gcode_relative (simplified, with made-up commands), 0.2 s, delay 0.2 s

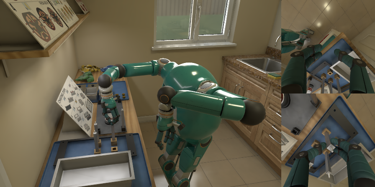R 504 23 159, -5 9 -99, -51 85 10, 9, tips 0 -13 144, 12 14 146, -12 14 146. L 357 347 199, 0 1 -100, 89 47 0, 31, tips 0 25 145, 12 -24 147, -12 -24 147. Base. Camera 724 942 775, -36 -83 -43, -92 40 -1

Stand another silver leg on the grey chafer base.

T1 G91 G1 X-12.0 Y-31.2 Z22.2 A0.0 B0.0 C0.0 S0.0
T2 G91 G1 X0.0 Y0.0 Z0.0 A0.0 B0.0 C0.0 S31.4
